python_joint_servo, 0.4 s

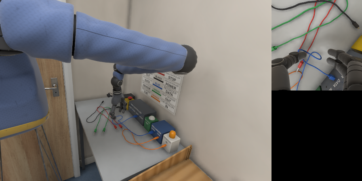R joints 83 16 -108 110 -72 -21 161, 621 65 52, 12 4 -99, 92 36 13, 64, tips 0 -43 170, 15 43 172, -15 43 172. Torso joints 829. Base. Camera 103 -672 612, 62 69 -37, 76 -64 9
arm.servo_j([1.444, 0.281, -1.879, 1.913, -1.249, -0.359, 2.806])
arm.gripper.move(0.064)
arm.move_thumb(0.000, -0.043, 0.170)
arm.move_index(0.015, 0.043, 0.172)
arm.move_middle(-0.015, 0.043, 0.172)
torso.move(0.829)
base.move(0.000, 0.000, 0.000)

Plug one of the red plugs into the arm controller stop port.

arm.servo_j([1.418, 0.277, -1.886, 1.899, -1.232, -0.392, 2.809])
arm.move_thumb(0.000, -0.044, 0.171)
base.move(0.000, 0.000, 0.001)
